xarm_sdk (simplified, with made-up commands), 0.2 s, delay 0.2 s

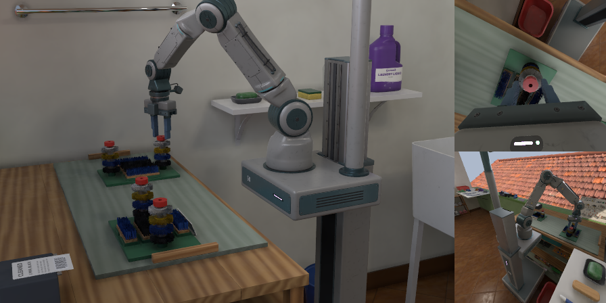R 369 -347 1026, -1 -1 -100, -49 87 0, 46. Base. Camera 896 1451 1465, -38 -89 -26, -92 40 -2
arm.set_servo_cartesian([368.6, -347.3, 1026.2, -179.7, -0.5, -150.7])
arm.set_gripper_position(354)
base.move(0.0, 0.0, 0.0)

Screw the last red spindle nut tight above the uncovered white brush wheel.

arm.set_servo_cartesian([356.0, -333.7, 1091.1, -179.8, -0.5, -150.7])
arm.set_gripper_position(554)
